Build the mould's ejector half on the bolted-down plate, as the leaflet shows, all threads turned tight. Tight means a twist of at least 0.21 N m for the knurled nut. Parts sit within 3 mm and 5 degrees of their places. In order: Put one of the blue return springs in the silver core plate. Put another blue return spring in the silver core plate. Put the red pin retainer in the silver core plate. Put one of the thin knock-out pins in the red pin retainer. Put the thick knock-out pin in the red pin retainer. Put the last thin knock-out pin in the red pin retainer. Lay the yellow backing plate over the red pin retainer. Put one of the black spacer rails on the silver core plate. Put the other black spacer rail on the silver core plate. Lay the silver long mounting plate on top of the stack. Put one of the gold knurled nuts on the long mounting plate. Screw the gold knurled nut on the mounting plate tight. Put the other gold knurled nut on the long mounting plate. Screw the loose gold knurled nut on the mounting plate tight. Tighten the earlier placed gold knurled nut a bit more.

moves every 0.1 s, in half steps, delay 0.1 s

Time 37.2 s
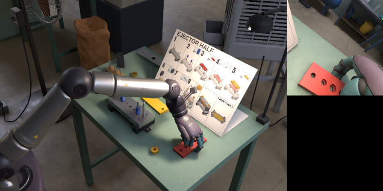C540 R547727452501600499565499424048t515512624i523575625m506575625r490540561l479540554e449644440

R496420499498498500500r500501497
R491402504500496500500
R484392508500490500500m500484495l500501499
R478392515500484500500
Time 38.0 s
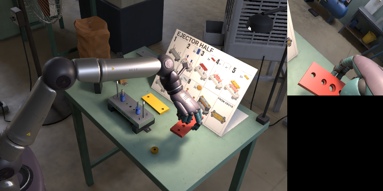C540 R541699456502600499576498435048t515513624i523576625m506576625r490542557l478541551e439632436

R413432562500436500500
R403448569500428500500e416442447
R394464575500420500500
R389476578500416500500
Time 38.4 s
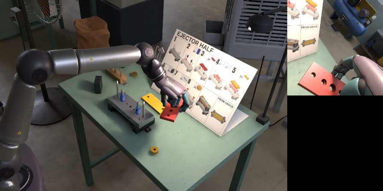C540 R527689466502600499594498467048t515513624i523576625m506576625r490542556l478542550e426622429

R386486582502414500500
R386492582502412500500
R384494583502412500500
R386498582500412500500
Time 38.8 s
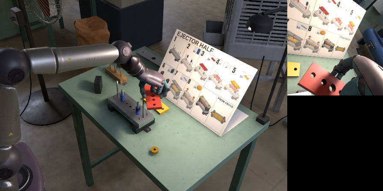C540 R508687480502600500599498516048t515513624i523576625m506576625r490542556l478542550e413615420

R393510577500418500500
R406526566502428500500
R434542546502450500500
R461550526502470500500
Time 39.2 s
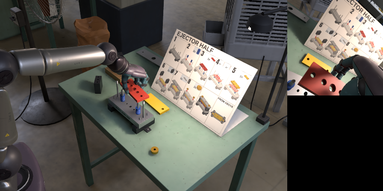C540 R491690492502600501582498558048t515513624i523576625m507576625r490542556l478542550e407613415

R483540510
hold
hold
hold
